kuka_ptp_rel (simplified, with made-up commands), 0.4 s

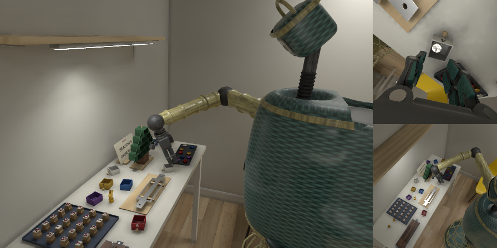R joints 89 50 80 111 -87 -100 -160, 627 -256 76, -28 -24 -93, 65 -76 0, 48. Torso joints 662. Base. Camera 106 846 722, 35 -87 -34, -92 -38 3

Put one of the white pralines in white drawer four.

PTP_REL {A1 0.71, A2 -4.41, A3 -2.76, A4 -4.85, A5 4.11, A6 -7.20, A7 0.07}
GRIP(8.3)
